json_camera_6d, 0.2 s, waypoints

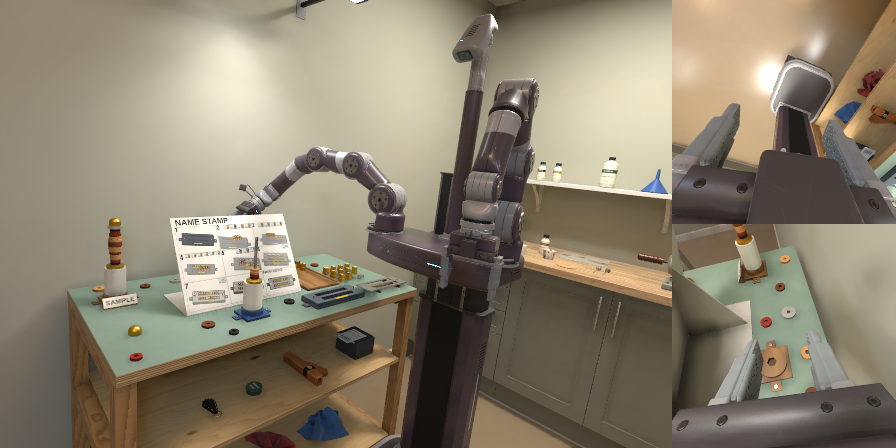R -409 7 1456, -68 61 -41, -64 -21 74, 50. L 291 142 844, -9 98 18, -81 -18 56, 94. Base. Camera 1363, 10 -98 -18
{"right": {"position": [-0.409, 0.007, 1.456], "rotation": [-0.369, -0.762, -0.533, -0.639, -0.209, 0.740], "gripper": 0.050}, "left": {"position": [0.291, 0.142, 0.844], "rotation": [-0.577, 0.100, -0.811, -0.812, -0.177, 0.556], "gripper": 0.094}, "base": [0.000, 0.000, 0.000]}

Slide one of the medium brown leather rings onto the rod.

{"right": {"position": [-0.419, 0.057, 1.484], "rotation": [-0.395, -0.781, -0.484, -0.570, -0.205, 0.796], "gripper": 0.050}, "left": {"position": [0.291, 0.142, 0.844], "rotation": [-0.577, 0.100, -0.811, -0.812, -0.176, 0.556], "gripper": 0.094}, "base": [0.000, 0.000, 0.000]}
